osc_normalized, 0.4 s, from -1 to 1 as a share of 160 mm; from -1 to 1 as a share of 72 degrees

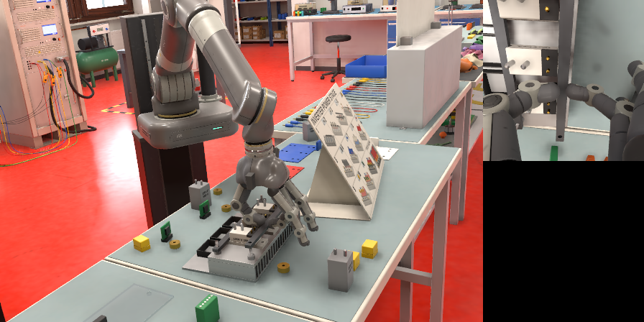R 694 -6 78, -3 5 -100, 76 65 1, 7, tips 0 -17 157, 30 96 176, 0 13 160, -30 95 176. Base. Camera 1642 -448 606, -87 36 -34, 41 91 -8

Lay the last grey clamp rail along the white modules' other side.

[0.002, 0.000, -0.054, 0.000, 0.000, 0.000, 1.00, 0.000, 0.000, 0.000, 0.000, 0.000, 0.000, 0.000, 0.000, 0.000, 0.000, 0.000, 0.000, 0.000, 0.000, 0.000]
